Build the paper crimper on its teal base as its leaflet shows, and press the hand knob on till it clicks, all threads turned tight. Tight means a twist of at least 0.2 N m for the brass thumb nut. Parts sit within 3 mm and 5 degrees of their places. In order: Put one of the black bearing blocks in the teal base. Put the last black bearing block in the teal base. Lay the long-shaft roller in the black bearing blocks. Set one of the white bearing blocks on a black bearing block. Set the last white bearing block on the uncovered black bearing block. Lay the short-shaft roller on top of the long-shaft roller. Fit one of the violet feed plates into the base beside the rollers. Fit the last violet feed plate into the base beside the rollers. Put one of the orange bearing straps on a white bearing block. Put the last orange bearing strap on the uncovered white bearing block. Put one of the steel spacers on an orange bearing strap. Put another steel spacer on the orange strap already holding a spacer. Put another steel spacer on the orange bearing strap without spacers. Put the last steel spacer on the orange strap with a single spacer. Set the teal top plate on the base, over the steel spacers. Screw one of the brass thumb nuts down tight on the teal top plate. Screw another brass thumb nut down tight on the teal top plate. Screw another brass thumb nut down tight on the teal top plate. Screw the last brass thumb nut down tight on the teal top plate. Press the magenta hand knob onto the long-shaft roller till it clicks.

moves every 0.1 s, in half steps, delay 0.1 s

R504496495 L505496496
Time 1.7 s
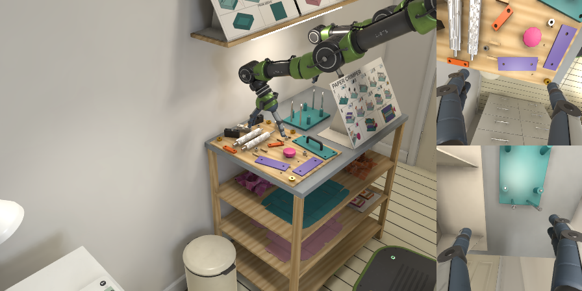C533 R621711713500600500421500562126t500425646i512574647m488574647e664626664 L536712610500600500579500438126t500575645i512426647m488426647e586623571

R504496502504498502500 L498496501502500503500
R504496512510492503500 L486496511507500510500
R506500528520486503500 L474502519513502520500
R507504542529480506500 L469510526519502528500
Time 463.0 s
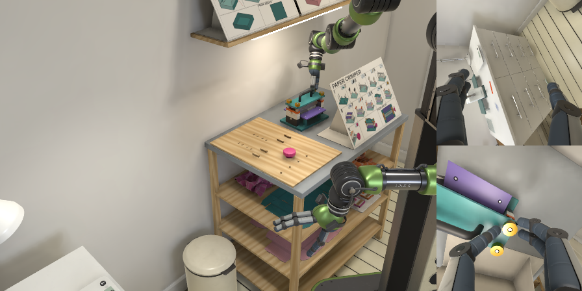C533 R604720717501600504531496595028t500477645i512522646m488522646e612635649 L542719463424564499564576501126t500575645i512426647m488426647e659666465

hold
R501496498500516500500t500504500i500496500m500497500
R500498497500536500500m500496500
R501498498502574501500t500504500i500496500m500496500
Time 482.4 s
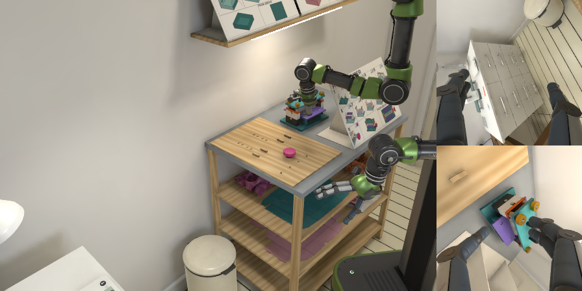C533 R581718668495574567468435569065t500458645i512540646m488540647e655672604 L576719495424565498564576501126t500575645i512426647m488426647e694666498

hold
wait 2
R504500501
hold
hold
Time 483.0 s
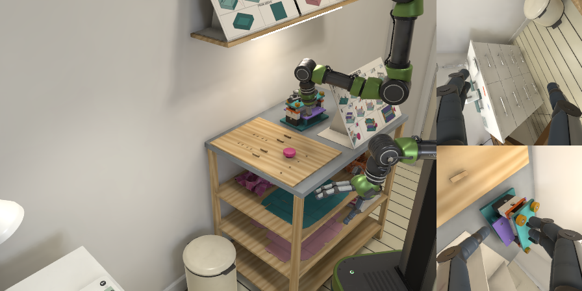C533 R581718668494574567467435569065t500458645i512540646m488540647e655672604 L576719495424565498564576501126t500575645i512426647m488426647e694666498

hold
hold
R496504489508490491500
R492510479516478482500
R489514470523470477500
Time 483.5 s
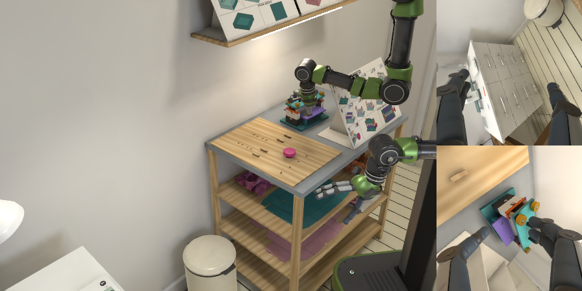C533 R581718668494574567467435569065t500458645i512540646m488540647e655672604 L576719495424564498564576501126t500575645i512426647m488426647e694666498

R489516470524466476500
R491516468524466476500
R491516468525466477500
R491514468525466477500
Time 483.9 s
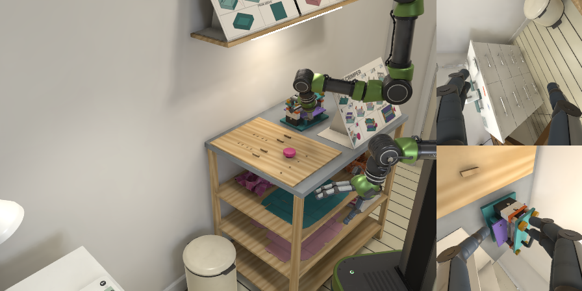C533 R579721663491565576446433551065t500458645i512540646m488540647e657672604 L576719495424565498565576501126t500575645i512426647m488426647e694666498

R491514468525464477500
R491514468525464477500
R492514467525464477500
R491512465527466478500
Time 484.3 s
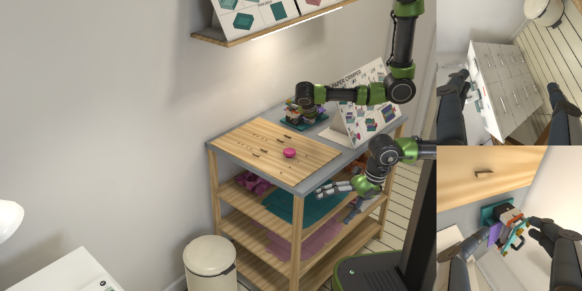C533 R577723659484556581431435531065t500458645i512540646m488540647e659672605 L576719495424565498564576501126t500575645i512426647m488426647e694666498

R491512465526466480500
R491512468526464480500
R491510468526464480500
R492510467524462479500
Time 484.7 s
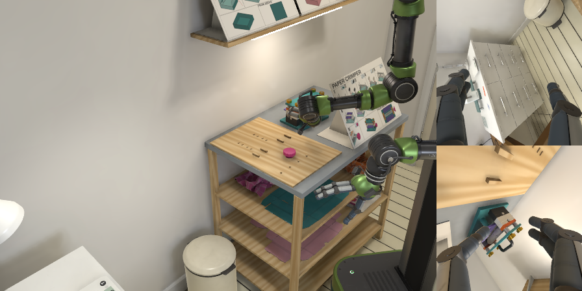C533 R575725652472545585418443503065t500458645i512541646m488540647e660672607 L576719495424565498564576501126t500575645i512426647m488426647e694666498

R491508465524462479500
R491508465524462479500
R491508465524462481500
R491508465523462480500
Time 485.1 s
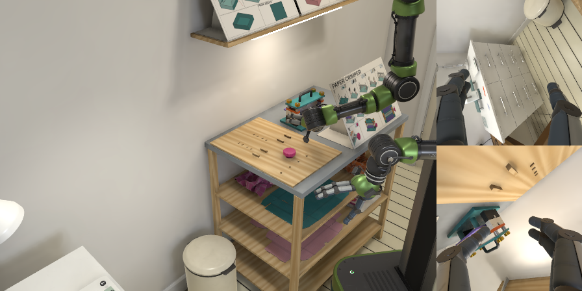C533 R573726647459537583414455477065t500458645i512541646m488540647e662672609 L576719495424564498564576501126t500575645i512426647m488426647e694666498

R492506464521462482500
R491504465520460480500
R492506464519458482500
R491504465517458480500
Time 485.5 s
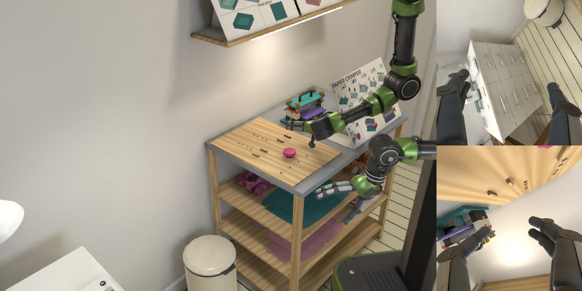C533 R571727641447532578416468456065t500458645i512541646m488540647e664671611 L576719495424565498564576501126t500575645i512426647m488426647e694666498

R490504462516458482500
R490504462516458482500
R489504461513456482500
R488502463512456484500
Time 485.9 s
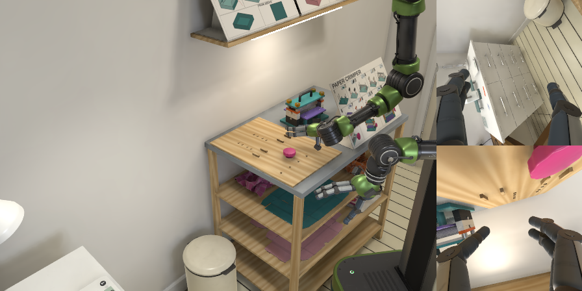C533 R569728634431532565428484432065t500458645i512541646m488540647e667670614 L576719495424564498564576501126t500575645i512426647m488426647e694666498

R489502464510456482500
R489502464507454482500
R490504462506454481500
R489506461504454483500
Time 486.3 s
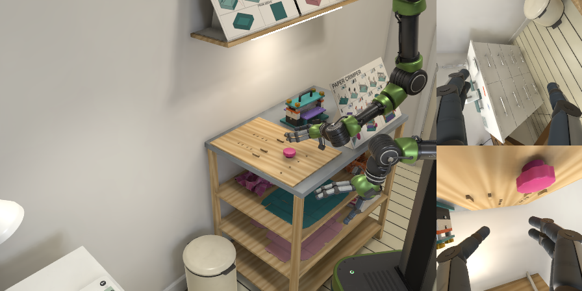C533 R566729628420536548447495415065t500458645i512541646m488540647e672669617 L576719495424564498564576501126t500575645i512426647m488426647e694666498

R489508461502454483500
R488510463500456484500
R489514467498460485500
R491520474496468489500
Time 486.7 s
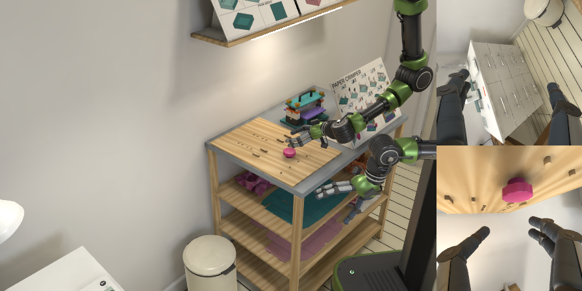C533 R564731621414545527471501404065t500458645i512541646m488540647e677667619 L577719495424564498564576501126t500575645i512426647m488426647e694666498

R494524479497478492500
R496518489
R498510493500494497500
hold
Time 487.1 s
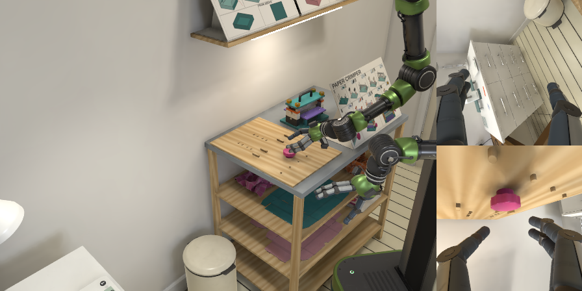C533 R562734616414550513485500401065t500458645i512541646m488540647e679667618 L577719495424564498564576501126t500575645i512426647m488426647e694666498

hold
hold
R502512504499500502500
R505528507
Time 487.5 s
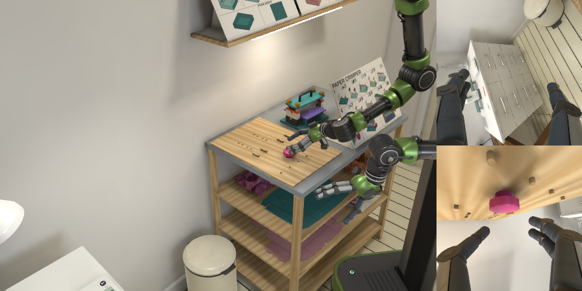C533 R562735616414550512486501401065t500458645i512541646m488540647e679667618 L577719495424564498564576501126t500575645i512426647m488426647e694666498

R505540507
R506544505
R503540503
R502534501
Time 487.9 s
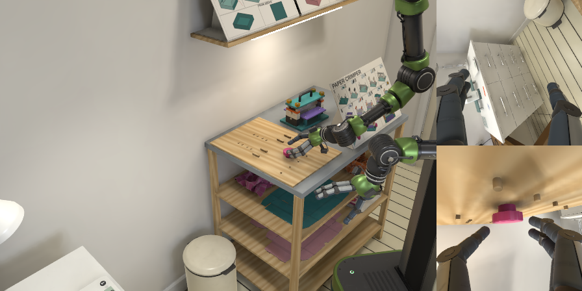C533 R563741617414550512486500401065t500458645i512541646m488540647e678667617 L577719495424564498564576501126t500575645i512426647m488426647e694666498

R500522500
R502512501498500499500
hold
hold
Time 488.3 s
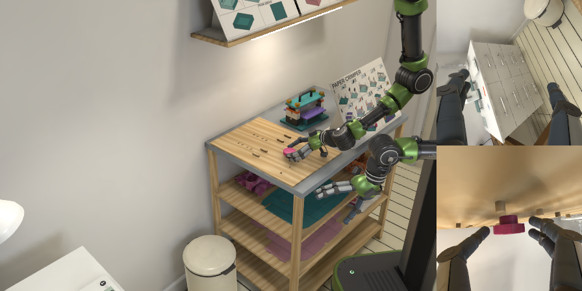C533 R563745617414550512486500401065t500458645i512541646m488540647e676668616 L576719495424564498564576501126t500575645i512426647m488426647e694666498

R501500498
hold
Rt500505500i500495500m500495500
hold
Rt500505500i500495500m500495500
Rt500505500i500495500m500495500
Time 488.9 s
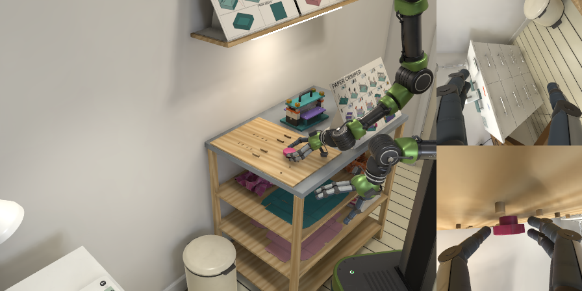C533 R563745617414550512486499401059t500461646i512538646m488537647e676668616 L577719495424564498564576501126t500575645i512426647m488426647e694666498

Rt500505500i500495500m500495500
Rt500505500i500495500m500495500
Rt500505500i500495500m500494500
Rt500501500i500495500m500499500
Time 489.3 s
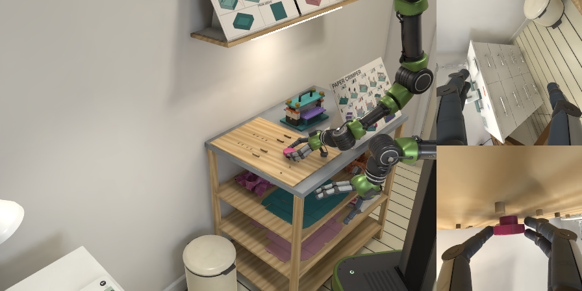C533 R563745617414550512486499401048t500467646i512532647m488532647e676668616 L577719495424564498564576501126t500575645i512426647m488426647e694666498

Rt500501500i500499500m500499499
Rt500510498i500494499m500492498
Rt500520494i500487497m500485496
Rt500526491i500482495m500480495
R500488500t500523492i500482495
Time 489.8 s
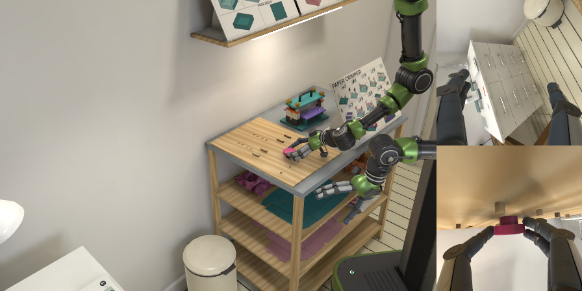C533 R563745617414550512486499401045t500469645i512530647m488531647e676668616 L577719495424564498564576501126t500575645i512426647m488426647e694666498

R500470500t500523493i500481495m500478495
R500444506498504496500t500522493m500478494
R498420511497512492500
R495402524492520488500
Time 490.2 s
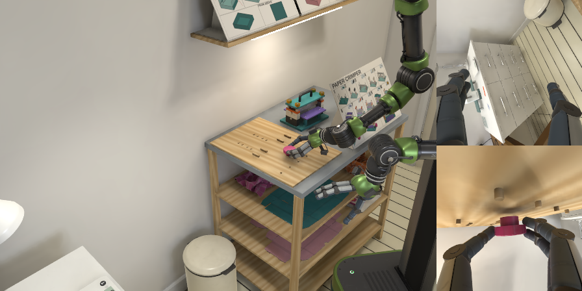C533 R563741617415551512486499401043t500470644i512530646m488531647e678667616 L576719495424564498564576501126t500575645i512426647m488426647e694666498

R493398539487528481500
R492404552483534477500
R493416557481536476500
R494430564479536476500
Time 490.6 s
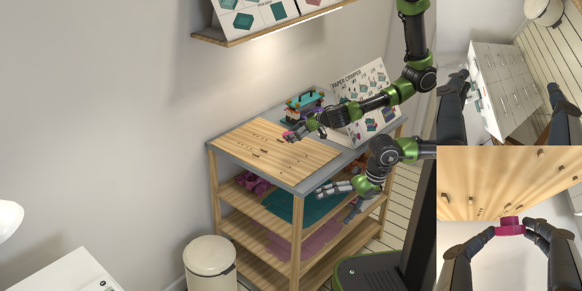C533 R562725623422560520472495404043t500470644i512530646m488531647e681667614 L577719495424564498564576501126t500575645i512426647m488426647e694666498

R496440571479538476500
R500446582477538477500
R503450590479538479500
R510454601477540480500
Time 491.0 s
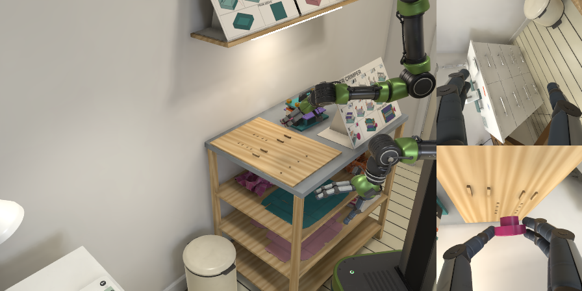C533 R562716633435571526453490412043t500470644i512530646m488531647e674669608 L577719495424564498564576501126t500575645i512426647m488426647e694666498

R516458612478540483500
R524462622479538487500
R533468630481536491500
R540474633484532497500
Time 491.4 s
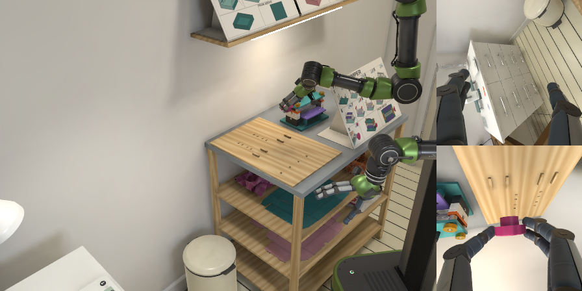C533 R564708653451582529432484428043t500470644i512530646m488531647e662671603 L576719495424564498564576501126t500575645i512426647m488426647e694666498

R547480634489530501500
R554484632493526502500
R558488631496524505500
R563492629499520507500
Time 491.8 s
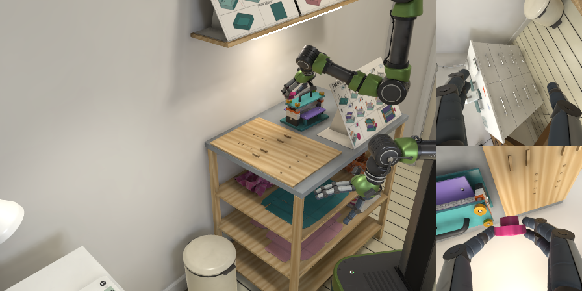C533 R571704675456585529421479443043t500470644i512530646m488531647e653672604 L576719495424564498564576501126t500575645i512426647m488426647e694666498

R565496629501518508500
R557498605502514507500
R538498565502510504500
hold
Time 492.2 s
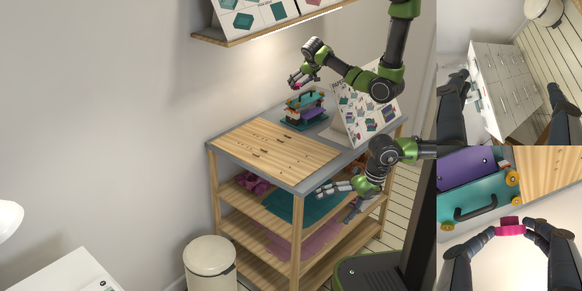C533 R581703697456584533416475451043t500470644i512530646m488531647e648672608 L576719495424564498564576501126t500575645i512426647m488426647e694666498

hold
hold
hold
hold
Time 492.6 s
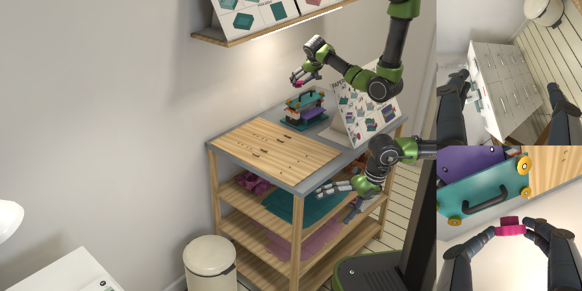C533 R583703700456583534415475453043t500470644i512530646m488531647e647672609 L576719495424564498564576501126t500575645i512426647m488426647e694666498

hold
R524502539500506503500
R548504579499510507500
R568508610498516511500
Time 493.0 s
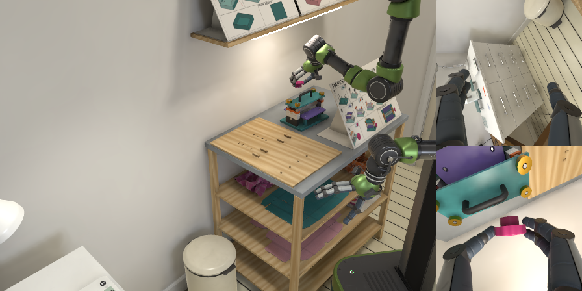C533 R583703700456583534415475453043t500470644i512530646m488531647e647672609 L576719495424564498564576501126t500575645i512426647m488426647e694666498

R576512617495518512500
R582516616492520512500
R586520612488522511500t500521494i500480494
R586526602482526508500
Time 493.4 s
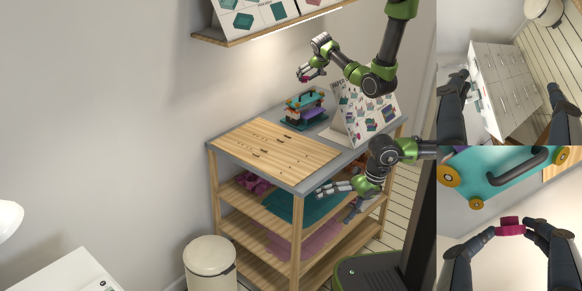C533 R595706720454581536413468463043t500470644i512530646m488531647e643672618 L576719495424564498564576501126t500575645i512426647m488426647e694666498

R584532589475528507500
R574534567468530506500
R563534547464530505500
R550534525459528504500
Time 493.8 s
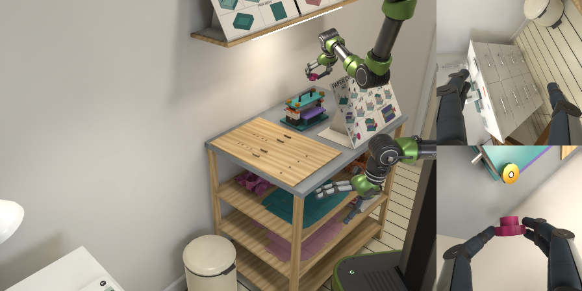C533 R609711736455583532411459481043t500470645i512529646m488531647e642669632 L576719495424564498564576501126t500575645i512426647m488426647e694666498

R540532511459528504500
R534532501459528504500
R529532494460528503500
R525532487459528504500
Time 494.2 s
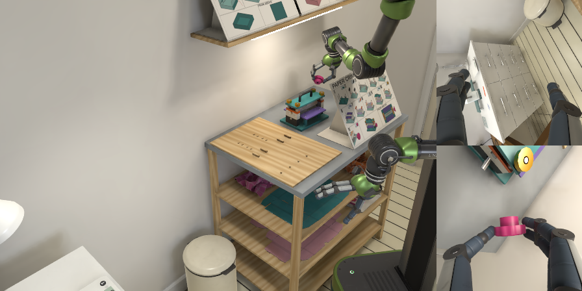C533 R616717739457588519411455506043t500470645i512529646m488531647e641664645 L576719495424564498564576501126t500575645i512426647m488426647e694666498

R523532483459528504500
R520532477461528506500
R517534475461528506500
R515536471462530507500
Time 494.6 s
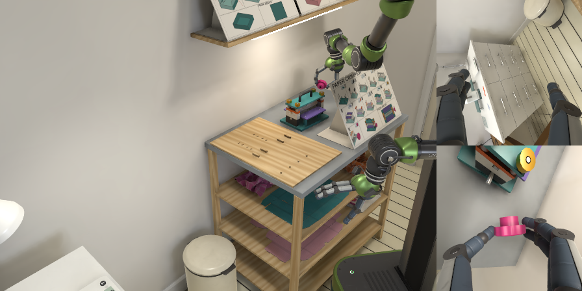C533 R620723737457590505415457531043t500470645i512529646m488531647e642659654 L576719495424564498564576501126t500575645i512426647m488426647e694666498

R513536466462530507500
R512538462462532507500
R509540460465532507500
R504542456468532506500
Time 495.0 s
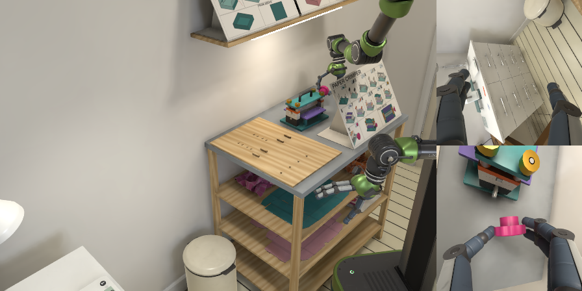C533 R622730732453588494424463554043t500470645i512529646m488531647e644655661 L576719495424564498564576501126t500575645i512426647m488426647e694666498

R501542456471530506500
R497540460478526504500
R494536468485518505500
R494524479492510503500
